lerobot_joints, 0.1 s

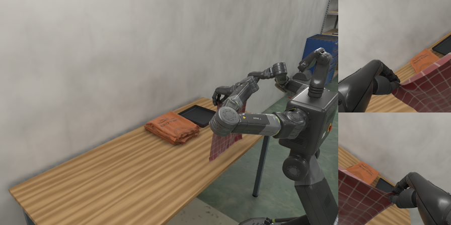R joints 80 40 -46 139 49 -115 69, 400 -152 425, 36 0 -93, 93 0 36, 0, tips 18 40 125, 21 53 126, 6 50 126, -13 47 122, -27 49 109. L joints 107 59 -76 140 60 -91 77, 401 189 424, 35 0 -94, -94 1 -35, 0, tips 15 -45 124, 21 -53 126, 2 -48 126, -13 -47 122, -28 -49 110. Torso joints 364. Base. Camera -275 1353 992, 60 -68 -43, -74 -67 2
{"right_j1.pos": 79.7, "right_j2.pos": 40.1, "right_j3.pos": -45.8, "right_j4.pos": 138.9, "right_j5.pos": 48.6, "right_j6.pos": -115.0, "right_j7.pos": 68.9, "right_grip.pos": 0, "right_thumb_x.pos": 18.0, "right_thumb_y.pos": 39.6, "right_thumb_z.pos": 125.4, "right_index_x.pos": 21.4, "right_index_y.pos": 52.9, "right_index_z.pos": 126.3, "right_middle_x.pos": 5.7, "right_middle_y.pos": 49.7, "right_middle_z.pos": 126.1, "right_ring_x.pos": -12.9, "right_ring_y.pos": 47.2, "right_ring_z.pos": 121.8, "right_little_x.pos": -27.3, "right_little_y.pos": 49.0, "right_little_z.pos": 109.4, "left_j1.pos": 106.8, "left_j2.pos": 59.3, "left_j3.pos": -76.1, "left_j4.pos": 139.7, "left_j5.pos": 60.1, "left_j6.pos": -91.0, "left_j7.pos": 77.2, "left_grip.pos": 0, "left_thumb_x.pos": 14.6, "left_thumb_y.pos": -45.2, "left_thumb_z.pos": 124.1, "left_index_x.pos": 21.5, "left_index_y.pos": -52.9, "left_index_z.pos": 126.4, "left_middle_x.pos": 2.5, "left_middle_y.pos": -48.0, "left_middle_z.pos": 125.8, "left_ring_x.pos": -12.6, "left_ring_y.pos": -46.8, "left_ring_z.pos": 121.8, "left_little_x.pos": -28.0, "left_little_y.pos": -48.5, "left_little_z.pos": 109.6, "t1.pos": 364.3, "forward.pos": 0.0, "left.pos": 0.0, "turn_left.pos": 0.0}

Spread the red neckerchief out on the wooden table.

{"right_j1.pos": 79.7, "right_j2.pos": 40.1, "right_j3.pos": -45.8, "right_j4.pos": 138.9, "right_j5.pos": 48.6, "right_j6.pos": -115.0, "right_j7.pos": 68.9, "right_grip.pos": 0, "right_thumb_x.pos": 20.5, "right_thumb_y.pos": 81.7, "right_thumb_z.pos": 101.8, "right_index_x.pos": 18.5, "right_index_y.pos": 28.2, "right_index_z.pos": 114.1, "right_middle_x.pos": 4.9, "right_middle_y.pos": 37.2, "right_middle_z.pos": 119.2, "right_ring_x.pos": -12.8, "right_ring_y.pos": 47.8, "right_ring_z.pos": 121.8, "right_little_x.pos": -28.0, "right_little_y.pos": 49.3, "right_little_z.pos": 109.3, "left_j1.pos": 106.8, "left_j2.pos": 59.3, "left_j3.pos": -76.0, "left_j4.pos": 139.7, "left_j5.pos": 60.1, "left_j6.pos": -91.1, "left_j7.pos": 77.1, "left_grip.pos": 0, "left_thumb_x.pos": 20.2, "left_thumb_y.pos": -82.2, "left_thumb_z.pos": 101.7, "left_index_x.pos": 18.8, "left_index_y.pos": -29.0, "left_index_z.pos": 114.8, "left_middle_x.pos": 5.6, "left_middle_y.pos": -35.6, "left_middle_z.pos": 118.5, "left_ring_x.pos": -12.6, "left_ring_y.pos": -46.7, "left_ring_z.pos": 121.8, "left_little_x.pos": -27.9, "left_little_y.pos": -48.5, "left_little_z.pos": 109.6, "t1.pos": 364.3, "forward.pos": 0.0, "left.pos": 0.0, "turn_left.pos": 0.0}
